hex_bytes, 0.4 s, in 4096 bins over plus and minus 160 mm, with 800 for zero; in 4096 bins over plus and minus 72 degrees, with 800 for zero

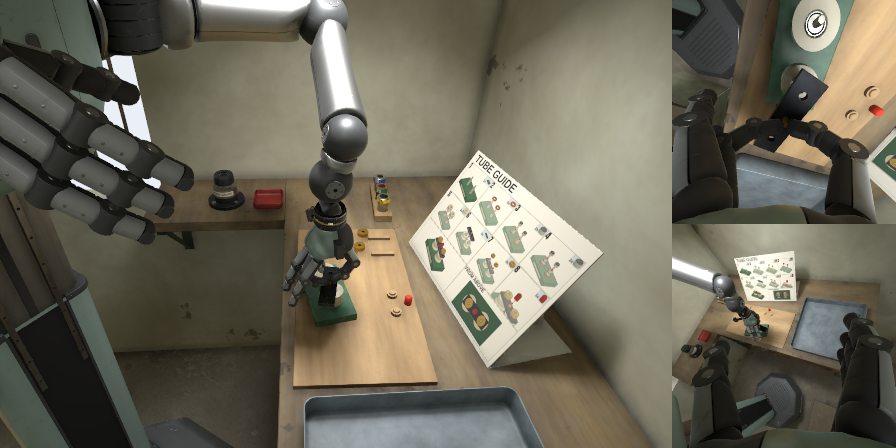R -143 124 289, 66 61 45, 44 17 -88, 126, tips 0 -75 145, 23 74 147, 0 74 147, -23 74 147. L 1 582 648, 0 100 0, 92 0 38, 4, tips 0 13 129, 23 -80 144, 0 -9 131, -23 -82 144. Base. Camera 695, 1 56 83, 100 -3 0

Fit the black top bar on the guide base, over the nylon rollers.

8007F87FF800800800000800800800800800800800800800800800800ABF8FA8298028085FEFFF8007F3803800812809800800800800800800800800800
